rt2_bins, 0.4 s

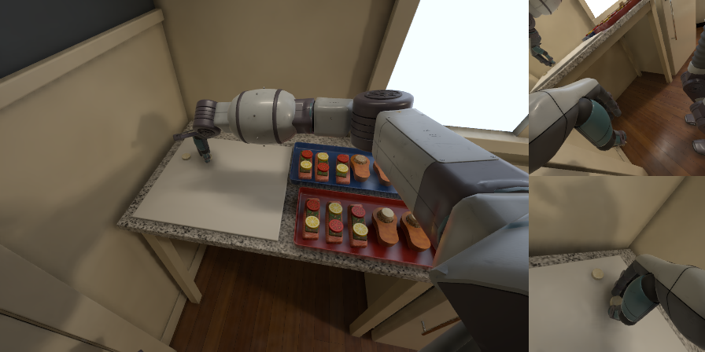R 833 -117 947, 1 -1 -100, 100 0 1, 24, tips 22 34 153, 30 75 155, 6 80 155. L 271 244 787, 5 -7 -100, -49 87 -8, 35, tips 22 -30 153, 30 -85 155, 6 -86 154. Base. Head -25 46. Camera 113 -34 1541, 63 -29 -72, -42 -91 0

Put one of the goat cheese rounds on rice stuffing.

0 115 104 168 128 128 128 237 128 128 128 128 128 128 128 128 128 128 128 128 128 128 128 181 128 128 128 128 128 128 128 128 128 128 128 128 128 128
